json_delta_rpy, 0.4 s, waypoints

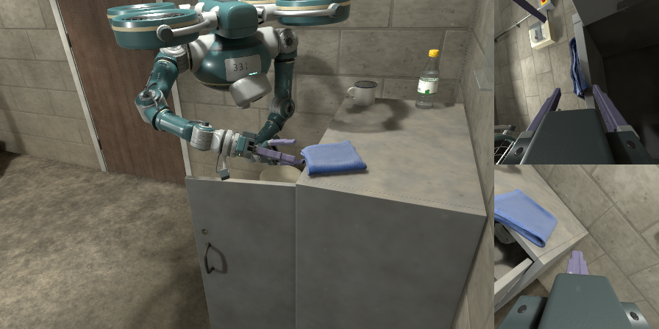R 517 -31 992, 47 84 -27, 77 -24 60, 0. L 325 90 895, 86 39 33, 21 31 -93, 64. Camera 1237 -397 1435, -82 29 -49, 36 93 -7

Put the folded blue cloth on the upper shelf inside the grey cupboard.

{"right": {"position": {"x": 0.1, "y": -0.3, "z": 0.2}, "rotation": {"roll": -0.1, "pitch": 0.0, "yaw": 0.0}}, "left": {"position": {"x": 22.3, "y": 11.9, "z": 4.3}, "rotation": {"roll": -0.1, "pitch": 0.0, "yaw": 0.0}}}
